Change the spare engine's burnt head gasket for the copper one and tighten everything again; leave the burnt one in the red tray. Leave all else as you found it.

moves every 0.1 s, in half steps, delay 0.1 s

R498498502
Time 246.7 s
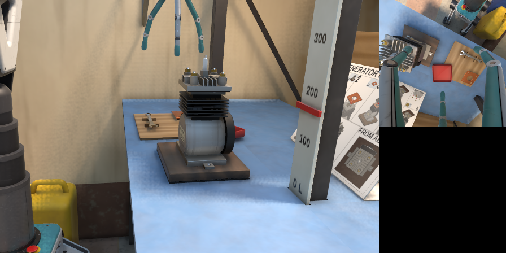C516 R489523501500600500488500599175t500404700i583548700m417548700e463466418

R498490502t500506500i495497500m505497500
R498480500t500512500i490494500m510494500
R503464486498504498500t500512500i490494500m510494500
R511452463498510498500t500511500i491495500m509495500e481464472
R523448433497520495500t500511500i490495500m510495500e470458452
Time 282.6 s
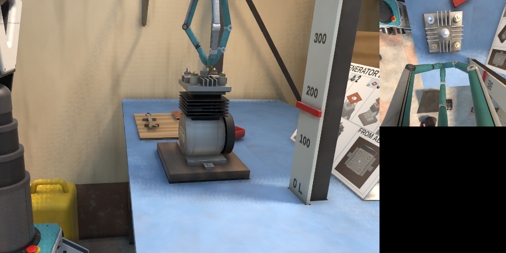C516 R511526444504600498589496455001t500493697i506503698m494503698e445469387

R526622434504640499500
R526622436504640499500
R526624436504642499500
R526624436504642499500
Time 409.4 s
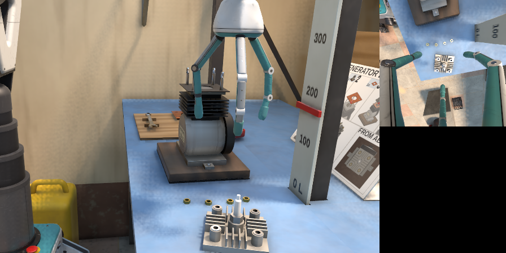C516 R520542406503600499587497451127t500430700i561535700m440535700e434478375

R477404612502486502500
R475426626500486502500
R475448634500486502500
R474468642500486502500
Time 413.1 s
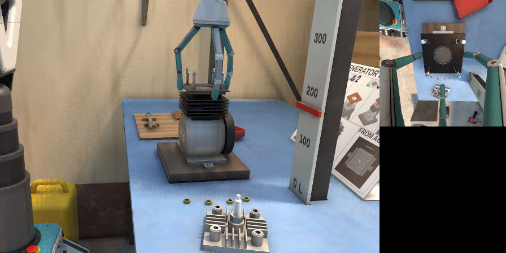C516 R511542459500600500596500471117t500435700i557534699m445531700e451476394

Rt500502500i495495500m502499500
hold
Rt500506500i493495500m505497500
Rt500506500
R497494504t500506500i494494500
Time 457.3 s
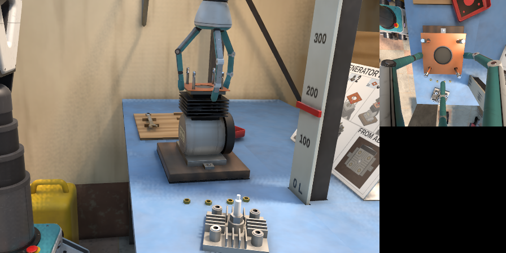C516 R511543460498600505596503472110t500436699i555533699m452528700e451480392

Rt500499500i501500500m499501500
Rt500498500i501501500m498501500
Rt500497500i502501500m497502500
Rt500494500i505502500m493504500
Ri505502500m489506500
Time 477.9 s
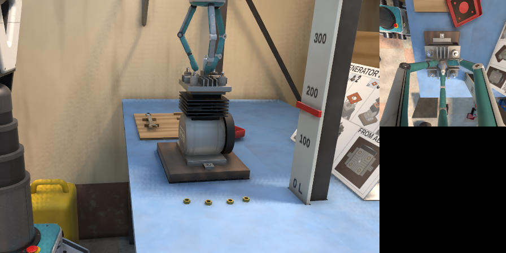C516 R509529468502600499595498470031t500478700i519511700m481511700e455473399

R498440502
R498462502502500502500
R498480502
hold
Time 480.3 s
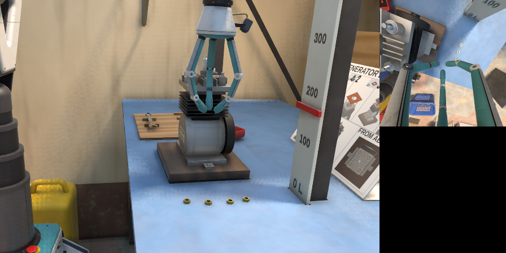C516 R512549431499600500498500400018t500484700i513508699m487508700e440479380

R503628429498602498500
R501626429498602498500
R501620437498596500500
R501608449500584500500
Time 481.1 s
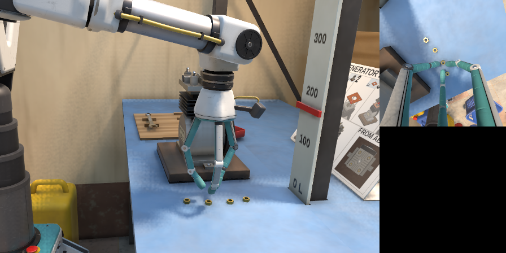C516 R513585413500600500421500439018t500484700i513508699m487508700e434492375

hold
hold
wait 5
R498498502498504500500
R500502502498512500500
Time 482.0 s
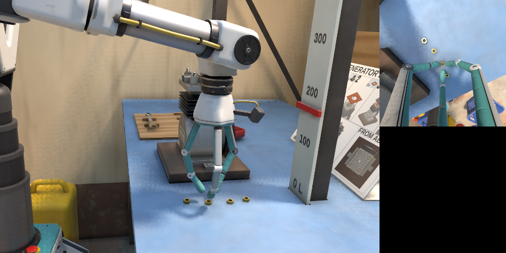C516 R513586413500600500421500439018t500484700i513508699m487508700e434493375

R499506504500518500500
R499510504500524500500
R498510502500524500500
R498510502500524500500
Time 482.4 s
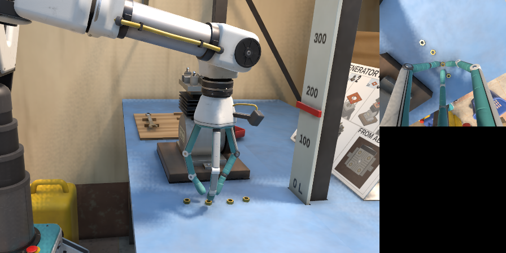C516 R513587413500600500415500447018t500484700i513508699m487508700e434493376

R498510502500520500500
R498510502500514500500
R498508502
R498506502
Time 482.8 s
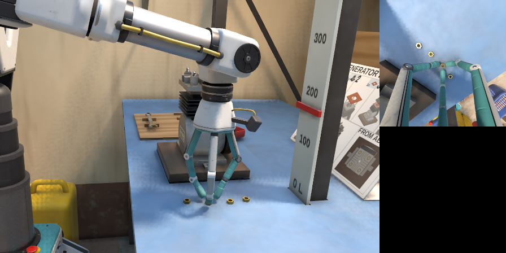C516 R513589413500600500410500457018t500484700i513508699m487508700e435494376

R497504504
R499502504
R500502502
hold
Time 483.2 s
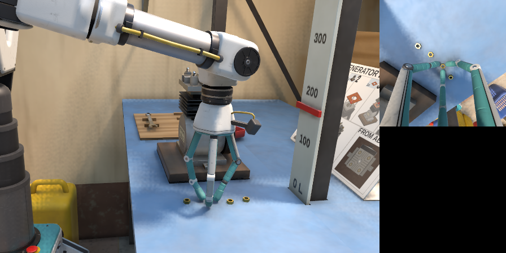C516 R513590414500600500410500457018t500484700i513508699m487508700e435494376

R498502502
hold
R498502502
R498502502
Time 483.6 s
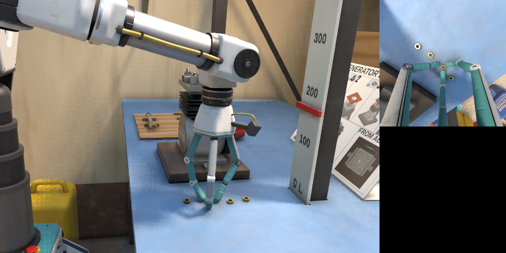C516 R513591414500600500410500457018t500484700i513508699m487508700e435495376

R498502502
R498502502
R498498502
Ri501500500m499500500
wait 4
Rt500502500i498499500m502499500
Rt500505500i496498500m504498500
hold
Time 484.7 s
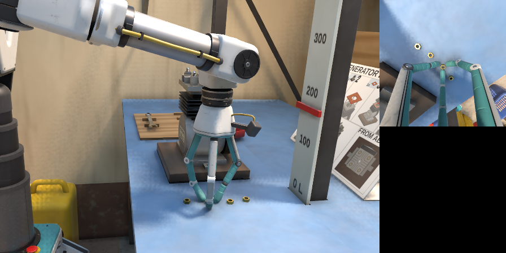C516 R513591414500600500410500457019t500484700i514508699m486508699e435495376

Rt500505500i496498500m504498500
R498496502t500502499i497499499m503499499
R498494502
R498488502
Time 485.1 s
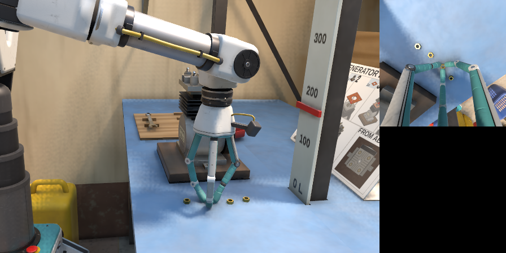C516 R513591414500600500410500457011t500489700i510506700m490506700e435495376

R498478502
R498468502
R498472502i498498499
Rm502498499
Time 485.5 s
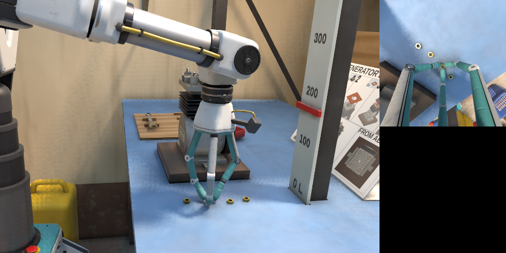C516 R513589413500600500410500457010t500489699i510506699m490506699e435494376

hold
Ri498499499
hold
hold
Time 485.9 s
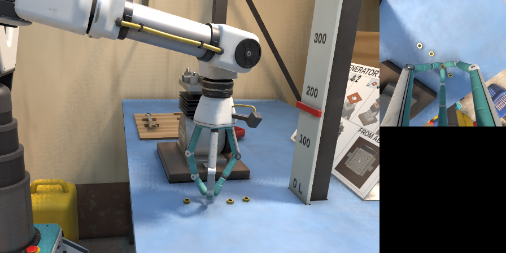C516 R513587413500600500410500457010t500488699i510506699m490506699e434493376

R497486506500488500500
R496470511500474500500
R494440523500448500500
R490414533500422500500
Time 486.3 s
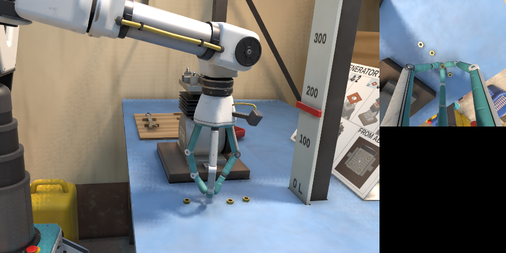C516 R513586414500600500412500452010t500488699i510506699m490506699e434493376

R488386541500398500500
R487370546500380500500
R487360550500370500500
R484356552500366500500e514454511
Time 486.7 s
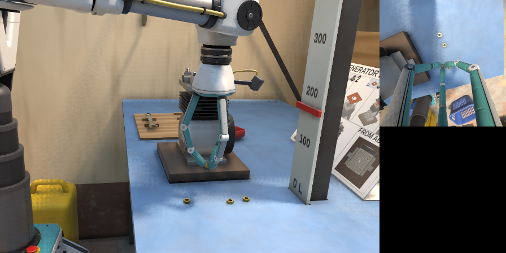C516 R512570420500600500446500416010t500488699i510506699m490505699e434488375

R484356554498366502500e517452515
R484356554498366502500e521450520
R483358560500366502500e524454525
R481364568500364502500e529452532
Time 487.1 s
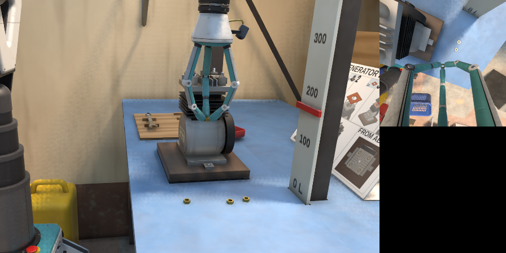C516 R510547428500600500518500402010t500488699i510506699m490505699e437480377

R478378585500364502500
R473396603500364500500
R470418620500366502500
R465436632500366502500
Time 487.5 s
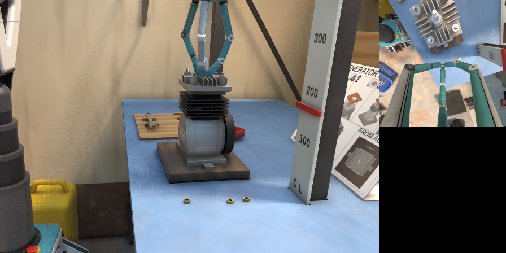C516 R507527441500600500581500441010t500488699i510506699m490505699e442473383

R464450640500366502500e550474568
R464462640500368500500
R468494618500388500500
R475528593502412500500
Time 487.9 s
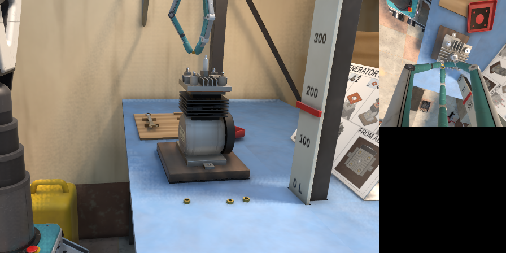C516 R502518462500600499599500513010t500488699i510506699m490505699e451468394

R484546556502446500500
R491544529
R494528511500490500500
hold
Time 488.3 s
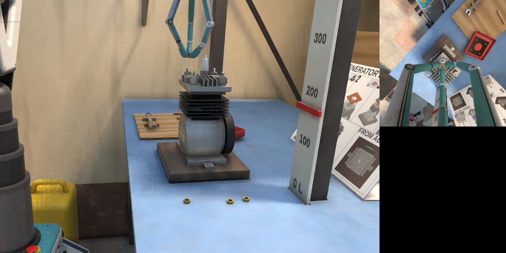C516 R499523474500600500587500550010t500488699i510506699m490505699e455471400

R498504502500500500500
hold
hold
hold
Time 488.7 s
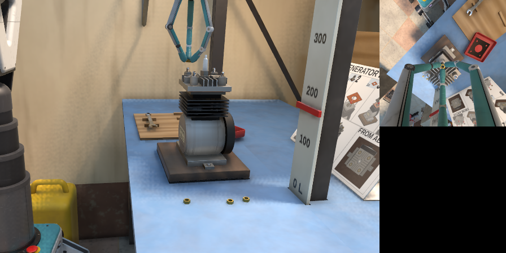C516 R499525474500600500586500551010t500488699i510506699m490505699e455471400

hold
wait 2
R498502502500492500500
R498506502500482500500
R498510502500476500500
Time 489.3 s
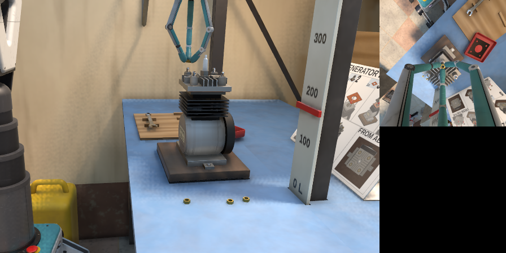C516 R499526474500600500585500552010t500488699i510506699m490505699e455472400

R498512502500476500500
R496510501500482500500
R496508501
R498506502
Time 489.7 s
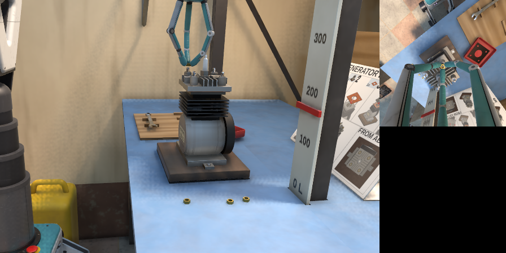C516 R499528474500600500578500563010t500488699i510506699m490505699e455473399

R498504502
R498504502
hold
R498502502
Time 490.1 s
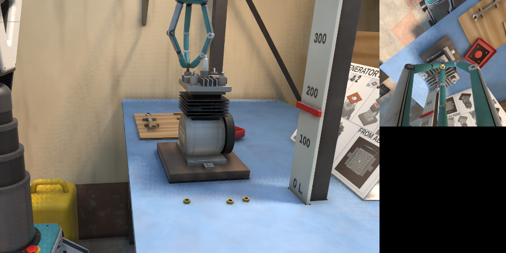C516 R499529474500600500578500563010t500488699i510506699m490505699e455474399

R497502504
hold
hold
hold
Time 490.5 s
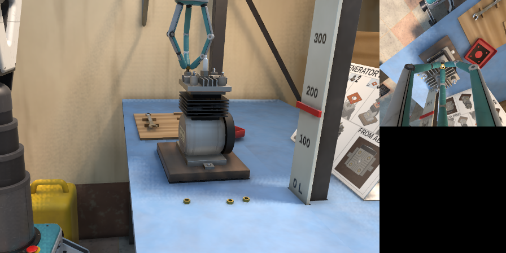C516 R499529474500600500578500563010t500488699i510506699m490505699e455474399

Rt500501500i499499500m502500499
Rm501500500
Rt500499500i501500500m499500500
Rt500499500i501501500m499500500
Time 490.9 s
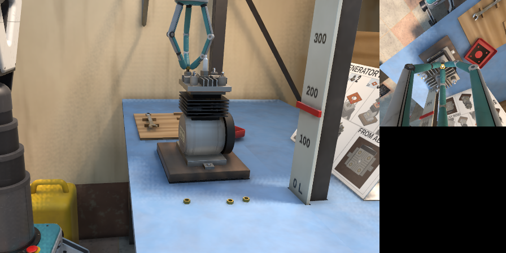C516 R499530474500600500578500563011t500488699i510506699m489506699e455474399

Rt500498500i502501500m498501500
Rt500498500i502501500
Rt500498500m498501500
Rt500498500i501501500m499501500
R498498502i501501500
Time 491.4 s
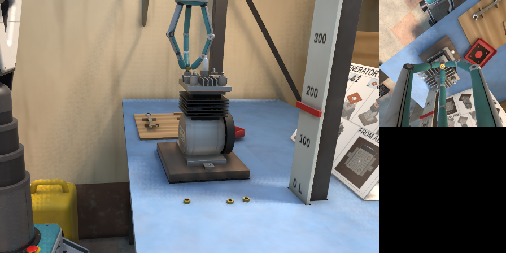C516 R499530474500600500578500563017t500485699i513507699m487507699e455474399

R498500502499500496500
R495502503495500493500
R493504503494500491500
R495504503494500491500t500503500i498499500m502499500
R495502503495500493500t500505500i496498500m504498500
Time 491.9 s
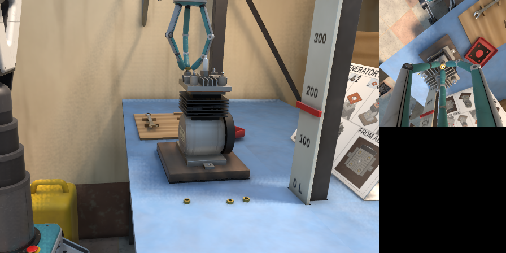C516 R499530474502600498578499563018t500484699i514508699m487507699e455474399

hold
Rt500504500i496498500m504498500
Rt500503498i496498498m505497498
Rt500507497i492495496m509495496
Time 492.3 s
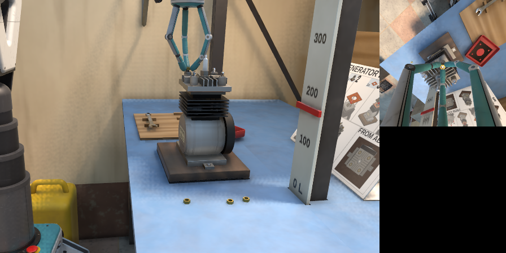C516 R499531474505600496578498563010t500489700i510506699m490506700e455473399

R498498502500508498500t500508497i491495496m511494495
R498498502503548496500m510494496
R498498502505594495500e497496495
R498498502507630495500m509494496
R497498504509646496500t500507498
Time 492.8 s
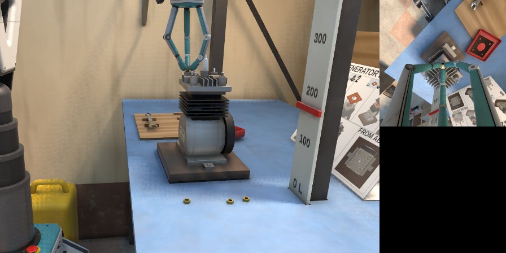C516 R499531474506600496589496545009t500489699i509505698m491506699e455473399

R497498504509652494500t500508497i489495496m510492495
R498498502509656494500t500509497i488494496m512491495
R498498502509656494500t500510496i486493494m513490494e495496493
R498498502509656494500
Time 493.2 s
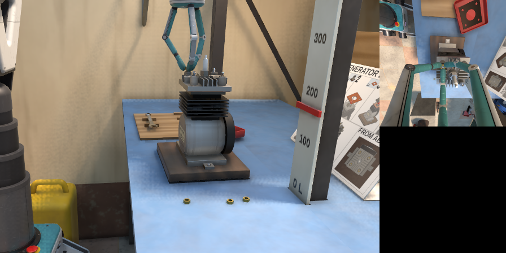C516 R499531474506600496593493464008t500490699i509505699m491506699e455473399

R498498502509656494500
R498498502509656494500
R498498502509656494500
R498498502509654494500e497498495
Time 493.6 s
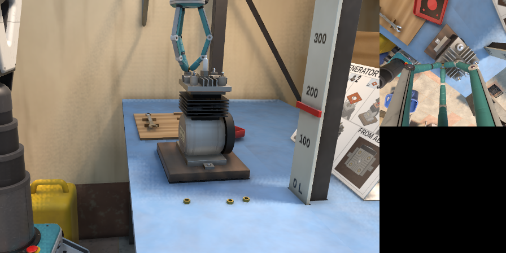C516 R499531474506600496532495405008t500490698i509505699m491506699e454472399

R497498504509654494500
R497496504509656494500
R498496502509656496500
R498496502509656496500e498496498
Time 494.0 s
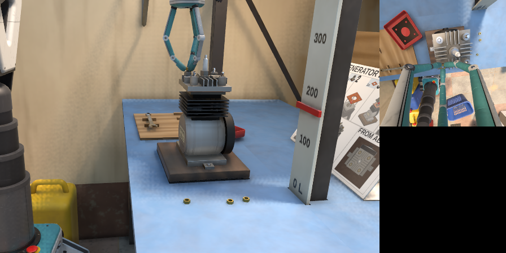C516 R499531474506600496449500414008t500490698i509505699m491506699e454471399

R497498504509656494500
R495498503507656493500
R495498503507656493500
R498496502509654494500e496492497
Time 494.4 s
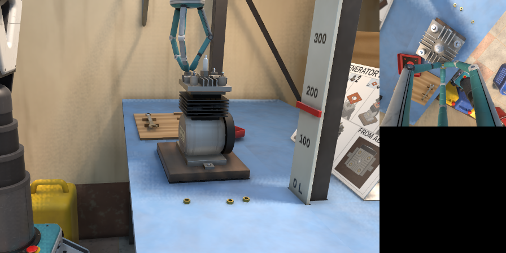C516 R499531474506600497401505484008t500490698i510505699m491505698e454471399

R498496502509654494500i486495495m512491495
R498496502509656494500
R498498502509656496500
R497498504509648496500t500508498i490496496m509493496
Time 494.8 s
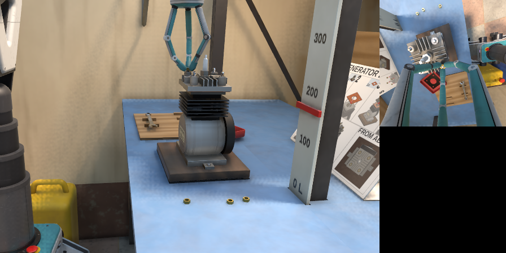C516 R499531474506600496425507565008t500489698i509505698m491505698e454469399

R497498504507608497500t500503499i497498499m503498499
Rt500499500i501500500m500501500
R498498502500524498500t500499500i501501500m499501500
Rt500498500i502501500m498501500
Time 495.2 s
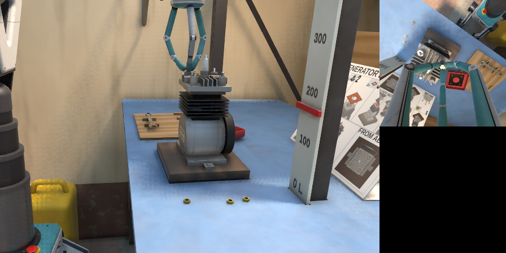C516 R499531474506600497481504598010t500488699i510505699m490506699e454469399

Ri501501500m499500500
R498496502500492500500
R498492502498452502500i501501500m499501500e498498498
R498490502495406503500t500499500i502502500m498501500e498498498
